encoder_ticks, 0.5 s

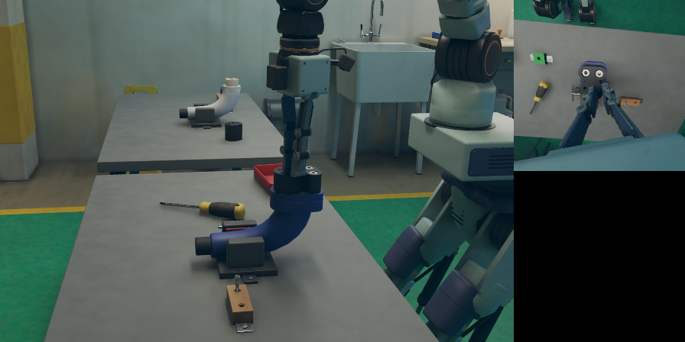R joints -38 26 -9 100 4 54 6, 453 249 190, 0 -1 -100, -35 93 -1, 14. Torso joints 344. Base. Camera 662 1175 476, -15 -94 -30, -99 15 2
1618,2346,1945,3185,2098,2666,2120,14,344,0,0,2048

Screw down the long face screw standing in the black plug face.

1735,2342,2092,3191,2022,2658,1431,14,343,0,0,2048
